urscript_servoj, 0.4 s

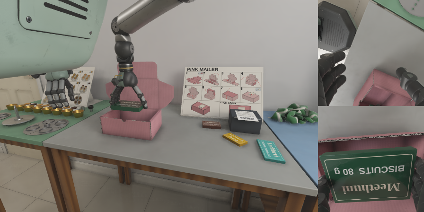R joints 96 6 -111 85 -70 7 84, 526 12 912, 1 0 -100, 9 100 0, 126, tips 0 -77 144, 23 72 146, 0 72 146, -23 72 146. L joints 108 55 -118 124 -68 3 -7, 429 243 950, -1 -10 -99, 96 28 -4, 85, tips 0 52 145, 23 -50 147, 0 -51 147, -23 -51 147. Torso joints 775. Base. Camera -110 -255 1121, 93 19 -31, 20 -98 -2
servoj([1.6696, 0.0970, -1.9330, 1.4773, -1.2214, 0.1201, 1.4742]) # right
rq_move(0) # right
set_thumb([0.000, -0.077, 0.144]) # right
set_index([0.023, 0.072, 0.146]) # right
set_middle([0.000, 0.072, 0.146]) # right
set_ring([-0.023, 0.072, 0.146]) # right
servoj([1.8785, 0.9641, -2.0666, 2.1632, -1.1819, 0.0565, -0.1207]) # left
rq_move(83) # left
set_thumb([0.000, 0.052, 0.145]) # left
set_index([0.023, -0.050, 0.147]) # left
set_middle([0.000, -0.051, 0.147]) # left
set_ring([-0.023, -0.051, 0.147]) # left
set_torso([0.775])
set_base([0.000, 0.000, 0.0000])

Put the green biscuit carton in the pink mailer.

servoj([1.6030, 0.0616, -1.9852, 1.3611, -1.1654, 0.1056, 1.4059]) # right
rq_move(19) # right
set_thumb([0.000, -0.061, 0.150]) # right
set_index([0.023, 0.061, 0.149]) # right
set_middle([0.000, 0.061, 0.149]) # right
set_ring([-0.023, 0.061, 0.150]) # right
servoj([1.8780, 0.9640, -2.0667, 2.1637, -1.1816, 0.0558, -0.1198]) # left
rq_move(84) # left
set_thumb([0.000, 0.051, 0.145]) # left
set_middle([0.000, -0.050, 0.147]) # left
set_ring([-0.023, -0.050, 0.147]) # left
